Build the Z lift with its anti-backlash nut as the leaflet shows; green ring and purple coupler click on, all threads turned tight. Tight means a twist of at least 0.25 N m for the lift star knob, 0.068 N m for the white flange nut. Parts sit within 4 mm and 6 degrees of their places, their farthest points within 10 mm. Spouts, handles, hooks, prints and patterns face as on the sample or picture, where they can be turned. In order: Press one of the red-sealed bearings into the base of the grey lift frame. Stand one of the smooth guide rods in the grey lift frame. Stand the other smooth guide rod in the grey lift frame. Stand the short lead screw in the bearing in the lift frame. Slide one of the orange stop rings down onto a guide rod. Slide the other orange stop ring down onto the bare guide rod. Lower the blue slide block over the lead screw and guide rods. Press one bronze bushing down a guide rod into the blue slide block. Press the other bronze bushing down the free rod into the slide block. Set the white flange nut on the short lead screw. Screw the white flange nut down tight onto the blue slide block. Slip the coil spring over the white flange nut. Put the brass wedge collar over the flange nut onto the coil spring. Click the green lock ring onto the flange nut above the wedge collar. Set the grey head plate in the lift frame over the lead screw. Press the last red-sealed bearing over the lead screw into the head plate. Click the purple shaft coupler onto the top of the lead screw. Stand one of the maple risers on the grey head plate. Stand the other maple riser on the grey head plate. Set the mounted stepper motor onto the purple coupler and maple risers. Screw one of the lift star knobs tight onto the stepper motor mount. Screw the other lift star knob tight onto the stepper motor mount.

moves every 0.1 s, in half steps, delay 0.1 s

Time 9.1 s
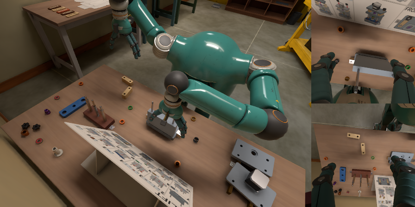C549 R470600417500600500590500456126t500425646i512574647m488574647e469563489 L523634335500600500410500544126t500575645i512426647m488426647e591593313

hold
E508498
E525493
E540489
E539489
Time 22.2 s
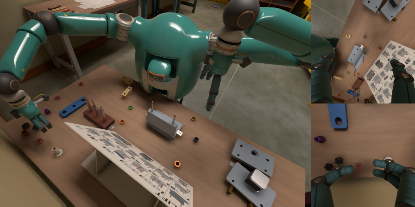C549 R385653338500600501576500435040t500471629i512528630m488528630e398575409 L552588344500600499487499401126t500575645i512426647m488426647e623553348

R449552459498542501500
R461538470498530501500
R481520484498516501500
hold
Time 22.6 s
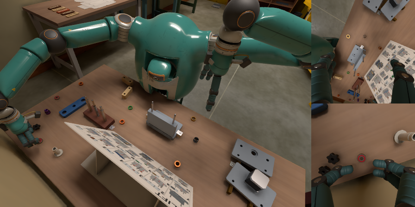C549 R376662332500600500558500419040t500471629i512528630m488528630e404584399 L552588344500600500487499401126t500575645i512426647m488426647e623553348

hold
hold
R500516504
R501532508
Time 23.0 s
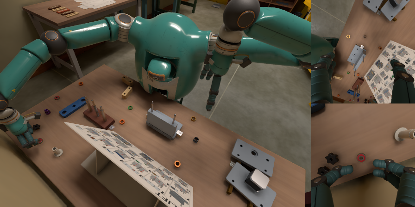C549 R376663332500600500558500419040t500471629i512528630m488528630e404585400 L553588344500600500487499401126t500575645i512426647m488426647e623553348

R503538509
R503532508
R501518504
hold
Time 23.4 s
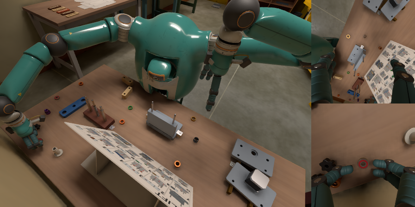C549 R377670334500600500558500419040t500471629i512528630m488528630e403588400 L552588344500600500487500401126t500575645i512426647m488426647e623553348

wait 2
R500502500
R500506500
R500510500
R499512498
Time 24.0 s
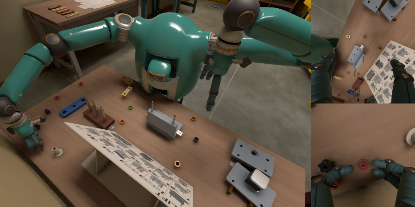C549 R377671334500600500558500419040t500471629i512528630m488528630e403588400 L552588344500600500487500401126t500575645i512426647m488426647e623553348

R499510498
R500510500
R500510500
R500512500
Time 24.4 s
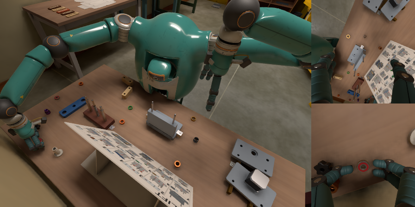C549 R377673334500600500558500419040t500471629i512528630m488528630e404590400 L552588344500600500487500401126t500575645i512426647m488426647e623553348

R500512500
R500500500
hold
Rt500500501
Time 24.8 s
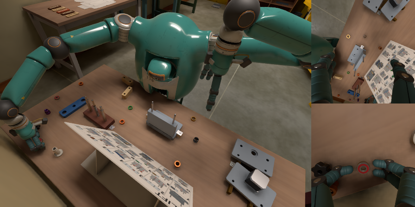C549 R377674334500600500559500419040t500471629i512528630m488528630e404590399 L553588344500600500487500401126t500575645i512426647m488426647e623553348

hold
R500500500
hold
Rt500502501i500499501m500499501
Rt500505500i500496500m500496500
R499500498i500495500m500495500
Rt500504500i500495500m500495500
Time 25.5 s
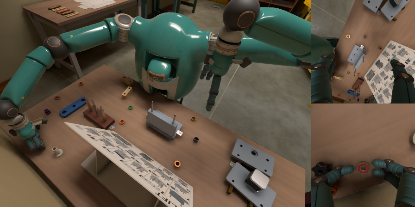C549 R377674334500600500558500419037t500473630i512527631m488527631e404590399 L552588344500600500487500401126t500575645i512426647m488426647e623553348

R499502498i500495500m500495500
Rt500502500i500495500m500495500
Rt500502500i500495500m500495500
Rt500503500i500495500m500495500
